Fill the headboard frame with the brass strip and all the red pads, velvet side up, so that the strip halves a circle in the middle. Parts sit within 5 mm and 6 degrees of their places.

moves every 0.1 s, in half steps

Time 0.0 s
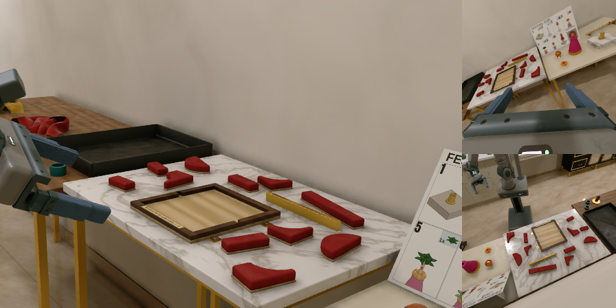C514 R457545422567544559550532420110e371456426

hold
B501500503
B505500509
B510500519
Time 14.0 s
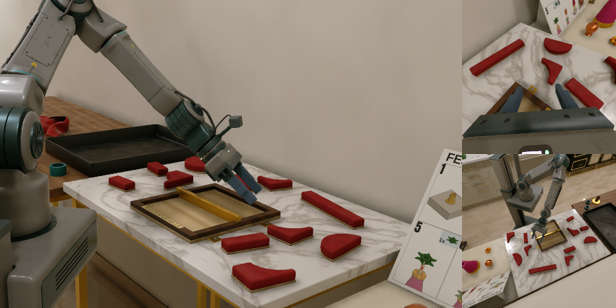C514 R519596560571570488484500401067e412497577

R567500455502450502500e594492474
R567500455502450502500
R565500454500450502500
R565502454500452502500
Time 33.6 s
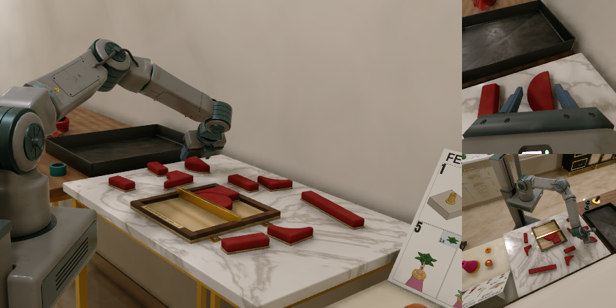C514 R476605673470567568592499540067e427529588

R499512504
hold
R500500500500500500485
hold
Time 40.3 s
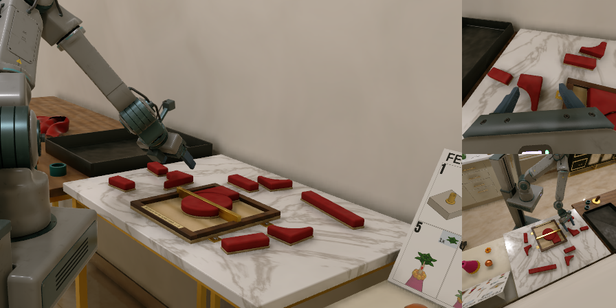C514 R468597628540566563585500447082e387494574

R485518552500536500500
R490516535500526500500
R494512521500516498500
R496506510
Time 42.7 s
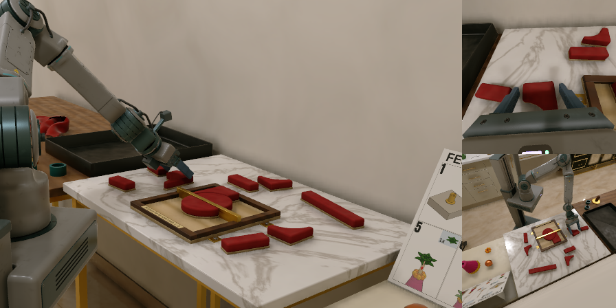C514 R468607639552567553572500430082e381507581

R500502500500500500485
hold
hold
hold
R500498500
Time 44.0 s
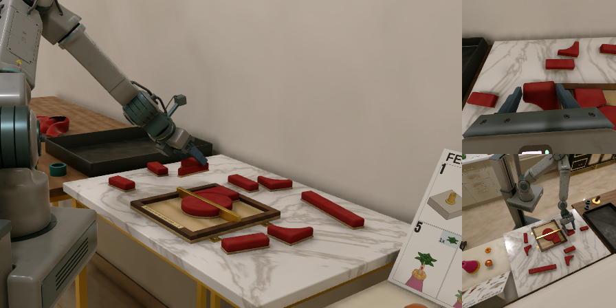C514 R481594624554567551569500428071e390493574

R579500404500506500500
R579500404500508500500
R581502404500508500500
R579506408500506500500
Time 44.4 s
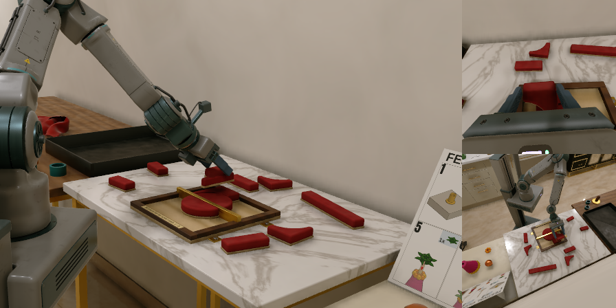C514 R498594604556567549566500425071e403492574

R572512415500506500500e575506499
R559516427500506500500e567510499
R541514450e548514502
R525512472e528514505
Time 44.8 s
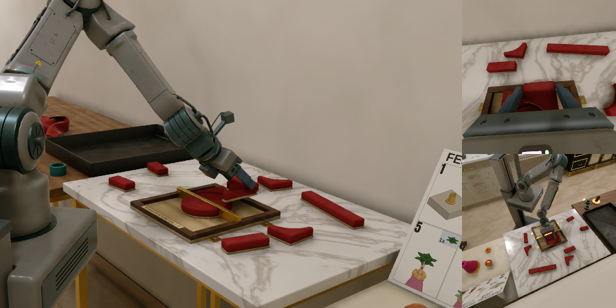C514 R511597589558567547563500422071e416494574

R510506488e511508504
hold
hold
hold
hold
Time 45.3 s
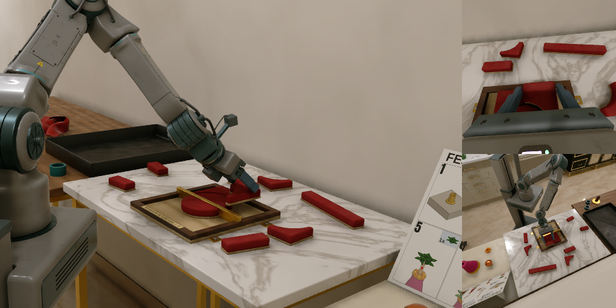C514 R512598587558567547563500422071e418496575

R500500500
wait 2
R502510500
R502520500
R500524502
R494518501
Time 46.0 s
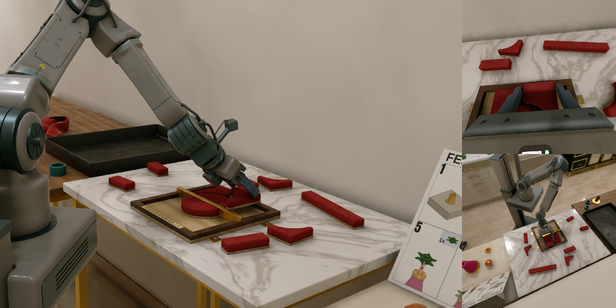C514 R512601588558567547563500422071e419499577

R494516501
R498514502
R500510500
R500506500500500500510
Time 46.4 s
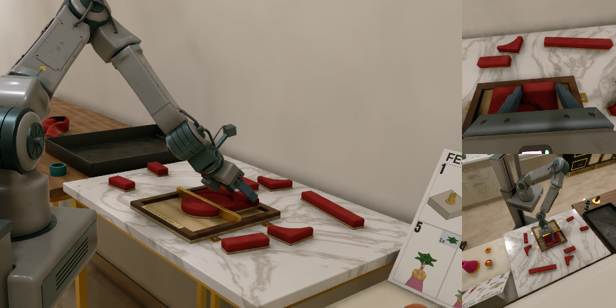C514 R511604588558567547563500422071e419501578

R500502500500500500508
R500500500
hold
hold
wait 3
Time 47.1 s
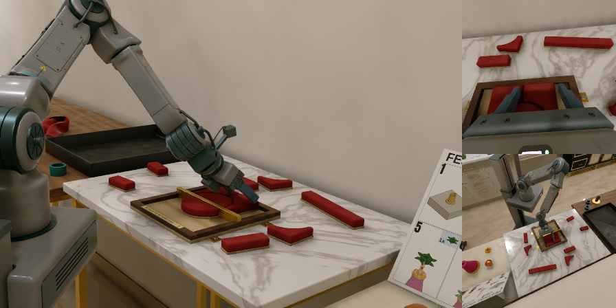C514 R511604588558567547563500422079e419502579

R502486502
R503474509500502500508
R510464534500504500500
R519464564500508500500
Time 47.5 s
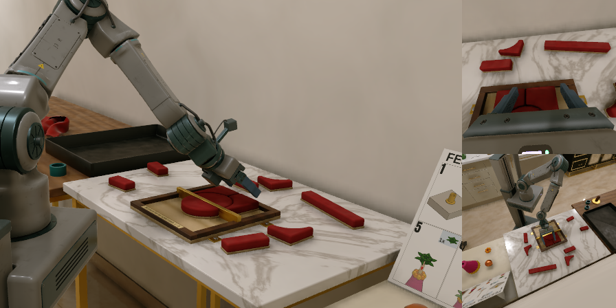C514 R512599591559567546562500421087e417498576

R531476593500512500500
R536490610500516500500
R538500618500516500500
R537502616500516500500
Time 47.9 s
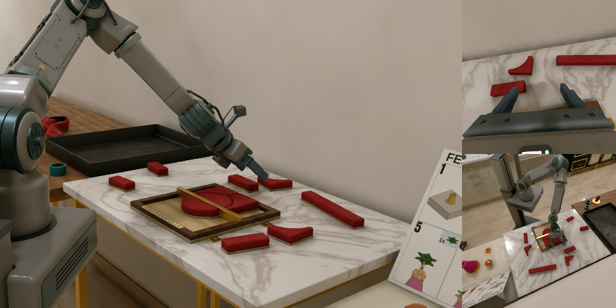C514 R519596612563567540554500416087e417499577

R533510603500514500500
R527520588500512498500
R520522560500508498500
R510518534502504500500
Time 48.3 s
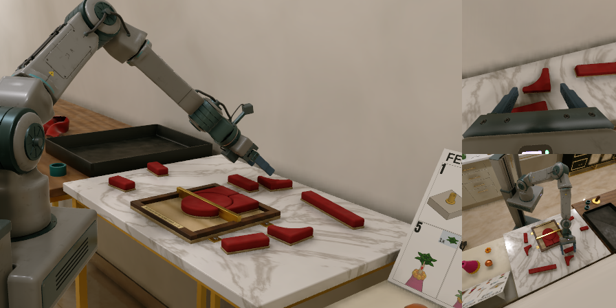C514 R525599631566567534546499411087e424506580

R504510513502502500500
hold
hold
hold
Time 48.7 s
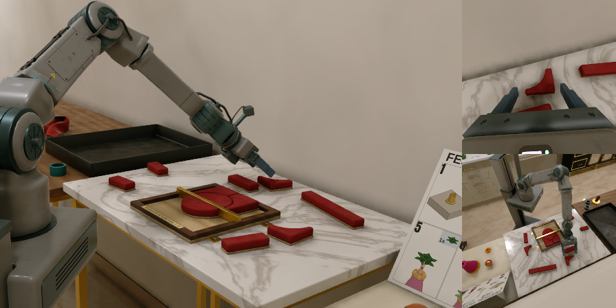C514 R526601633567566534545500411087e425508581

hold
hold
R510510504
R517522507498500502500
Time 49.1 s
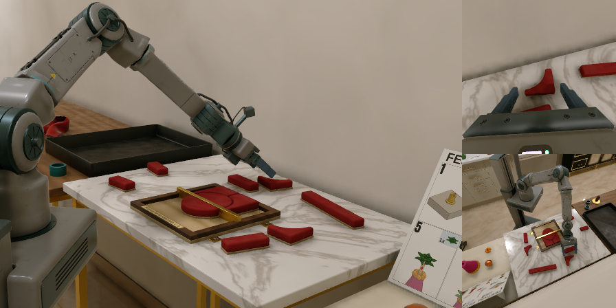C514 R527602633567567534545500411087e425509581

R519528507
R513524506
R506518503
R502510502
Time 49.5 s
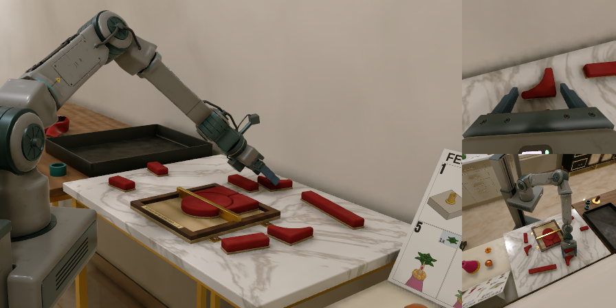C514 R530607634566567533545500411087e429513582

hold
R500500502502500500485
hold
hold
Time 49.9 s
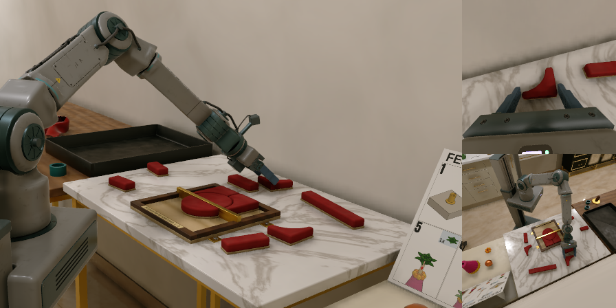C514 R530607634566567534545500411076e429513582

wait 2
R500488500
R498472498
R490448490500506500500
R477432480500516500500
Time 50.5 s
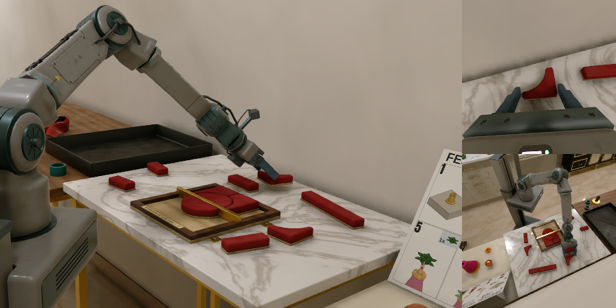C514 R529601633567567533544500410076e429509580

R455444464498530500500
R438468449498542500500
R427488441500550498500
R424494436500552498500
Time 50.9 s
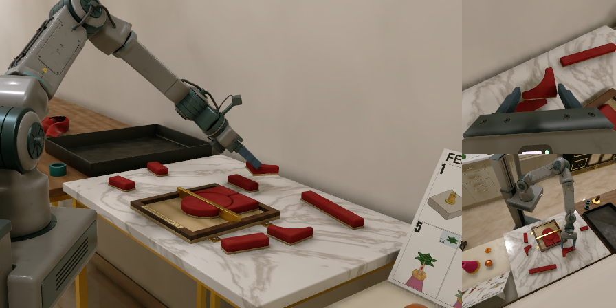C514 R517593624573567514518501402076e413502580

R424498434498554500500e417506510
R424500434498554500500e430506506
R422502436498554500500
R422500436500552500500
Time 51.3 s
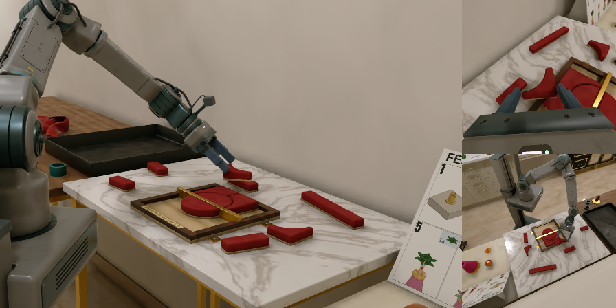C514 R501593611573567486481500402076e398502581

R422500436500554500500
R422502436500554500500
R422506436498554500500
R424510436498552500500
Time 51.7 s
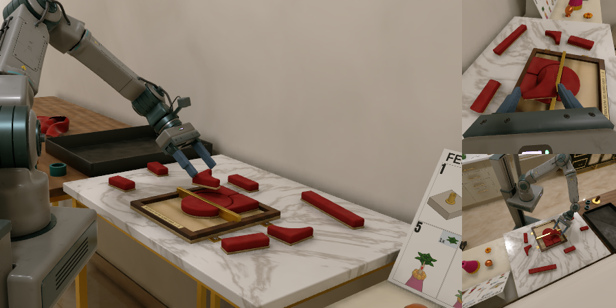C514 R485593597563567460446501416076e390502580

R429514443498548500500
R439516451500540500500e483510503
R457516464500528500500
R473512479500518500500
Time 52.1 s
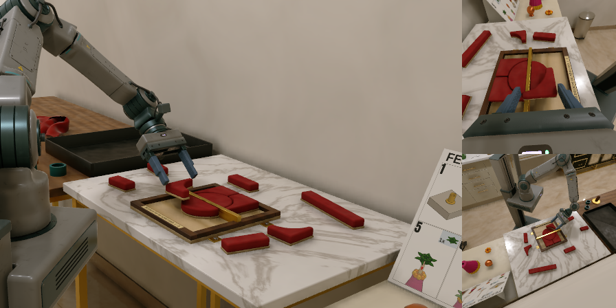C514 R472596587549567444425501434076e386503580

R487506492
hold
hold
R502500500
hold
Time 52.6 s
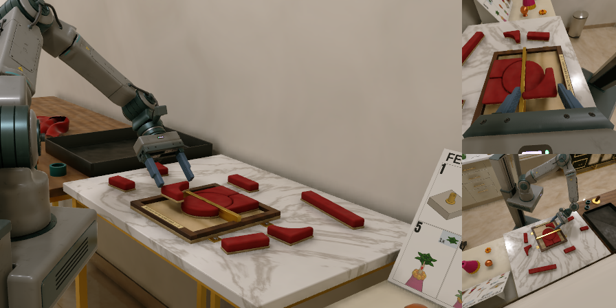C514 R471597586547567443422500437076e386504580

hold
hold
R500512500500502500500
R498524500
R502526500
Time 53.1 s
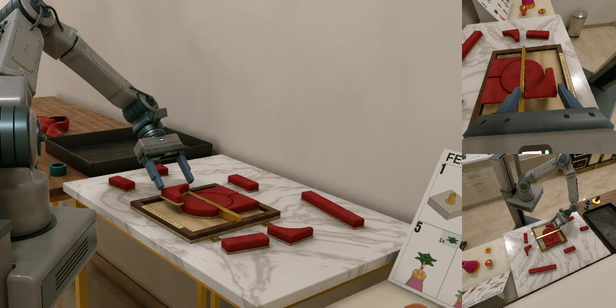C514 R470600586547567442422500438076e386505581

R506520499
R507516497
R502514498
R500510500
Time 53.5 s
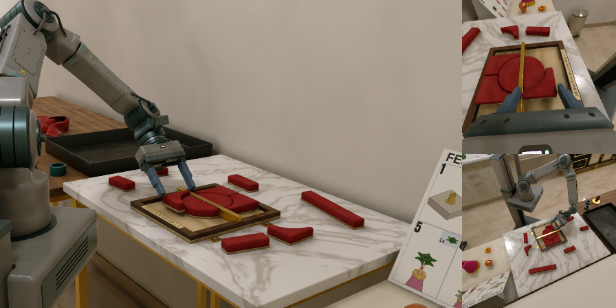C514 R471603586547567442422501438076e388508583

R500506500500500500510
R500502500500500500508
hold
hold
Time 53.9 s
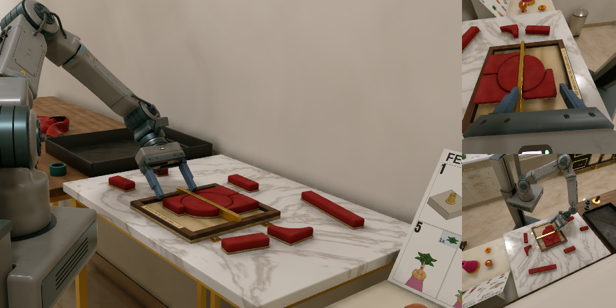C514 R471604586547567442422501438084e388508583

hold
hold
R502488500
R506474499500496500497
R521460496500484500500
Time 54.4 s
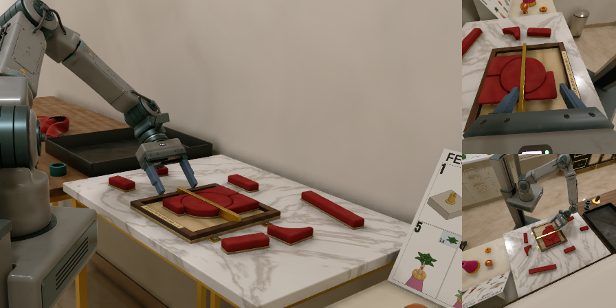C514 R472601586548567443423500436081e388506582

R538454490500470500500
R557464487500458500500
R567482485500450500500e497474481
R571494486500446500500e500484488
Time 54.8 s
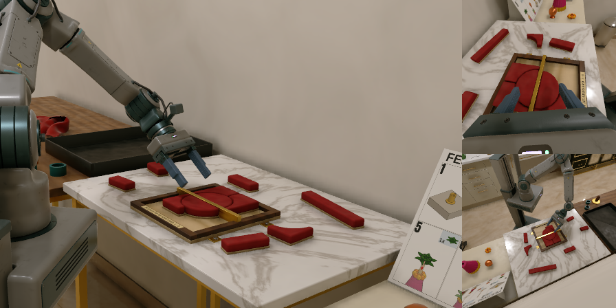C514 R484595583563567461447500415081e387499577

R569498486500446500500e505488493
R569498486500446500500e510494500
R569500488500446500500
R567500487500446500500
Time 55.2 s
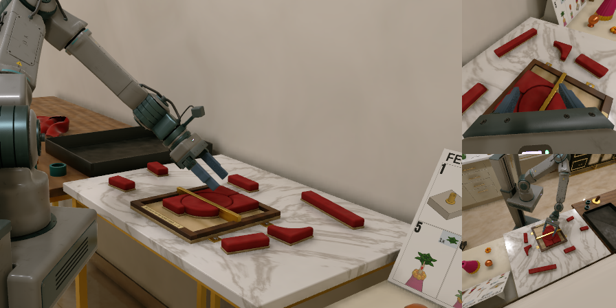C514 R499595580573567488483500401081e389497577

R567500487500448500500
R567500487500448500500
R565500487500448500500
R563502487502448500500e572534520
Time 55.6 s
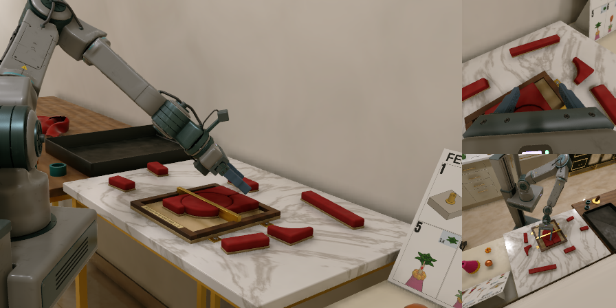C514 R513595577572567515521500402081e397504582

R563504489502448500500e591530514
R565508487502448500500
R563510489500450500500
R555514489500456500500
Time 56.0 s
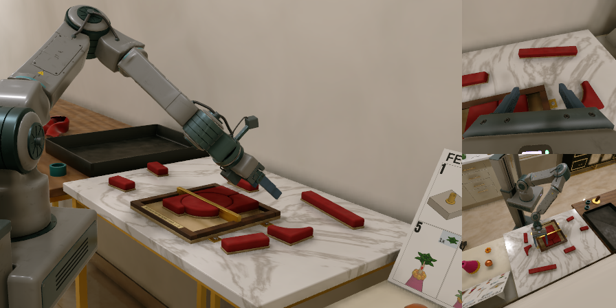C514 R526596575562567540554500416081e418510583

R546516492502462500500
R532516493502474500500
R519512495500484500500
R506506499
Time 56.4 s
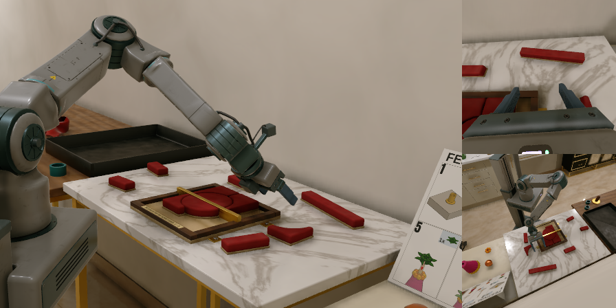C514 R532599573555567550568500426081e433515581

hold
hold
hold
B496500500
B484500499
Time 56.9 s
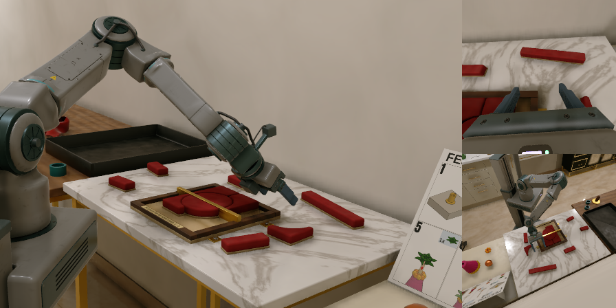C514 R532599573555567550568500426081e434515581

B468500499
R499498496502500500500 B454500499
B447500499
B448500499
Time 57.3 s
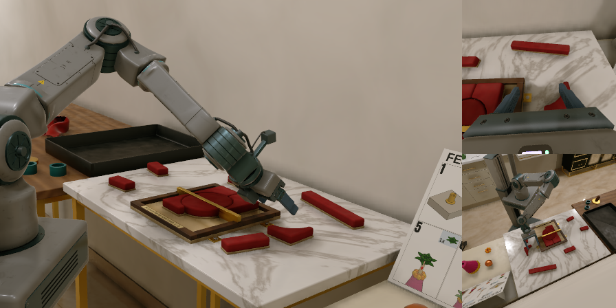C514 R530599556555567550567500426081e432515564

B456500499
B471500499
hold
hold
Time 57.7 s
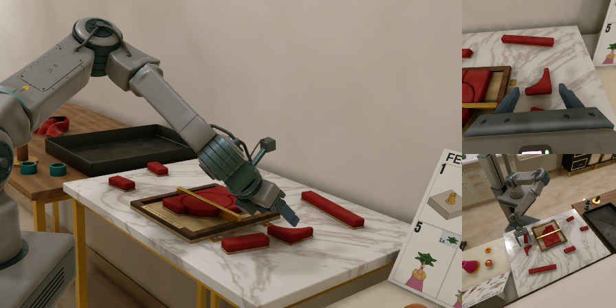C514 R529599542555567550567501426081e431515551

hold
hold
hold
hold
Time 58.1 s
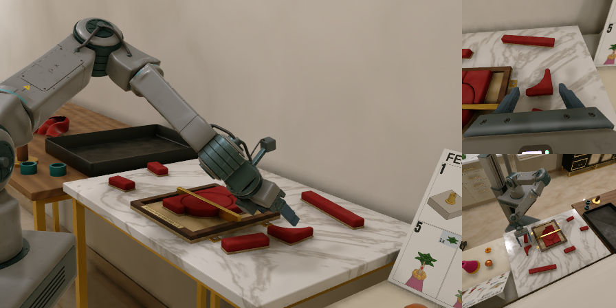C514 R529599543555567550567500426081e431515551

R507518509
R514534515500498498500
R514538515
R508528512
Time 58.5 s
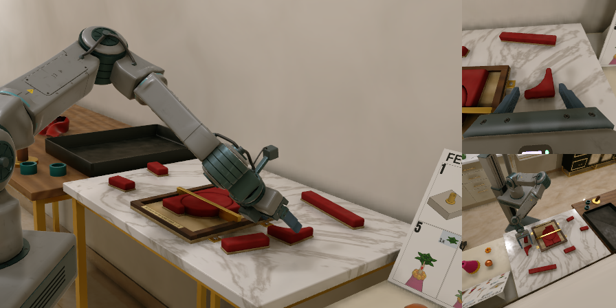C514 R532605546555567551568500427081e433520552

R505516505
R504510503
hold
R500502502500500500486
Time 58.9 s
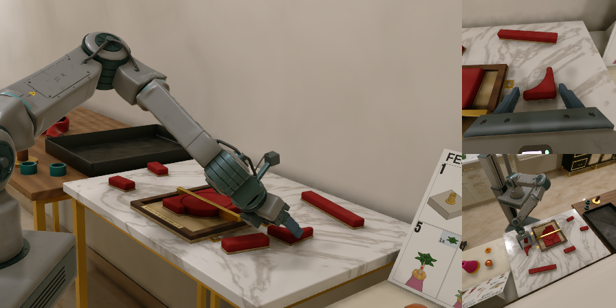C514 R532607546555566551568500427081e434522553

R500500500
hold
hold
R500498500
R500486500
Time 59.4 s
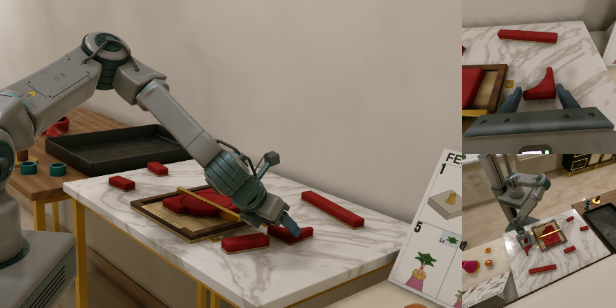C514 R532607546555566551568500427071e434522553

R498470502
R487448504
R470432509
R435446521500502500500
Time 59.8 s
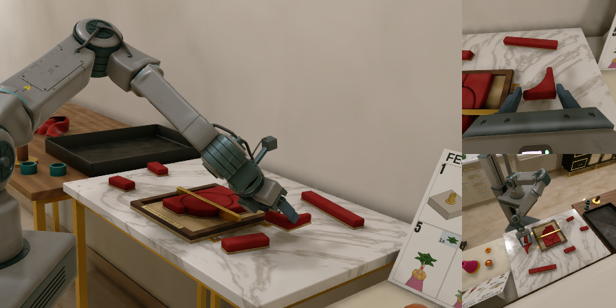C514 R530598547555566551568500427071e429514551

R405474532500504500500e396462513
R388494539500504500500e384476514
R386498537500504500500e381480508
R386500537500504500500
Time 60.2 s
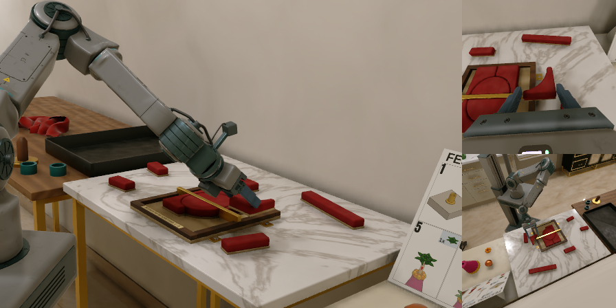C514 R508594554556566549566500425071e406507553

R388504538500504500500
R399510533500504500500
R414514528500504500500
R440514520
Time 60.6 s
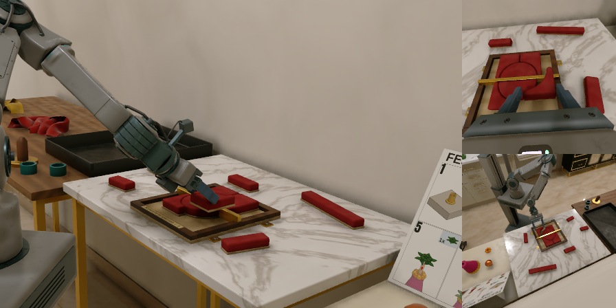C514 R486596561558566548563500423071e383505551

R465512512
R487508504
hold
hold
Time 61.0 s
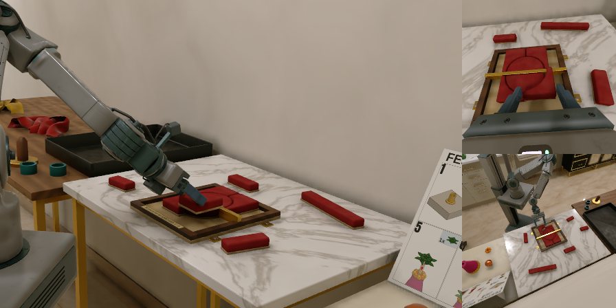C514 R482598563558566547563500423071e378507551

hold
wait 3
R500510502
R499520504
R501524506
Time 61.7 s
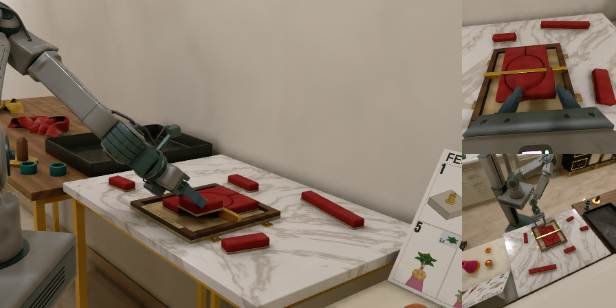C514 R482600563558566547563500423071e379509552

R501520508
R501516506
R499514504
R500508500
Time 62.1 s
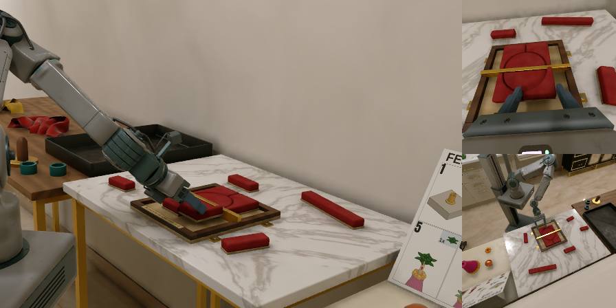C514 R482604564558566547563500423071e379513554

R500504500500500500510
R500502498500500500508
hold
hold
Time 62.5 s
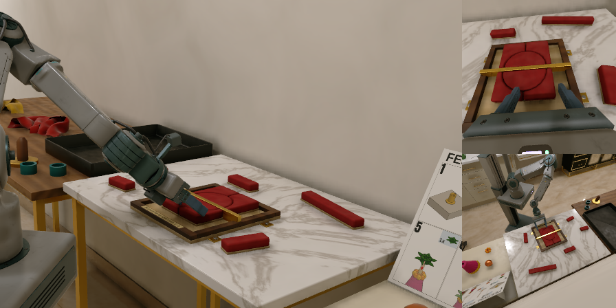C514 R482604564558566547563500423079e379513554

hold
hold
R500486502
R492472509500500500508
R473462530
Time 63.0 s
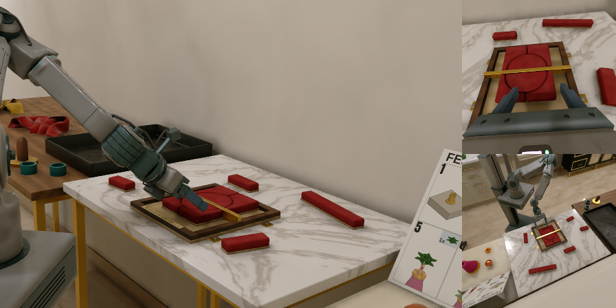C514 R481600565558566547563500423087e378510553

R450460552500498500500
R430472575498494500500
R418488589500494500500
R412498598500494500500
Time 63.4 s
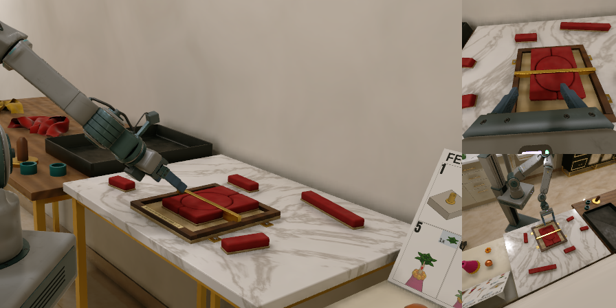C514 R466596582556567549566500425087e366503544

R410500598500494500500
R410500598500492500500
R410502596500492500500
R410504596500494500500
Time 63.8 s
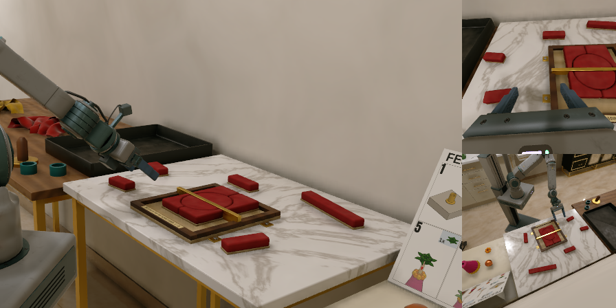C514 R447596602554567551570499428087e356502538

R413508595500494500500
R420516586500494500500
R433522572500494500500
R455522549
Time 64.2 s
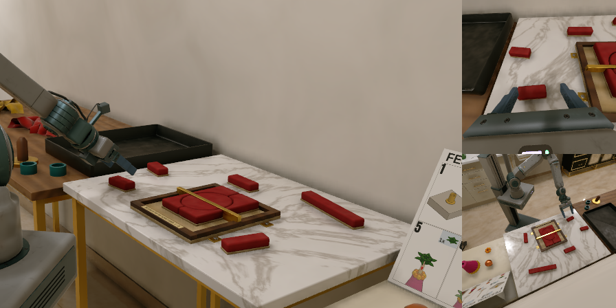C514 R431599619552567553572499431087e353505538

R475518528
R490510512
hold
hold
hold
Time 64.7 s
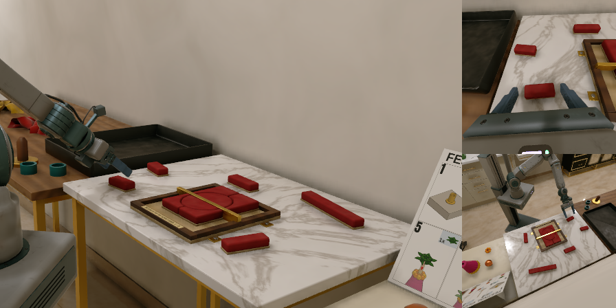C514 R429601621552567554572499431087e352507539

hold
R507510507500498502500
R512522514
R514528515
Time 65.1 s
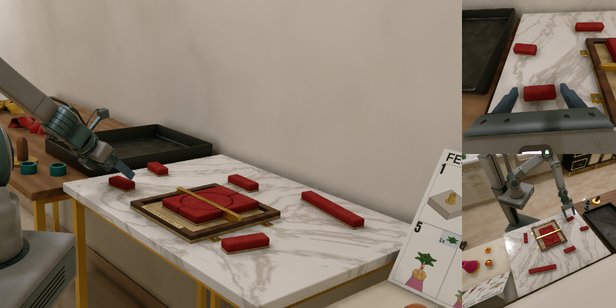C514 R431604623551567554573500431087e354508541

R508524510
R507516505
R506510503
hold
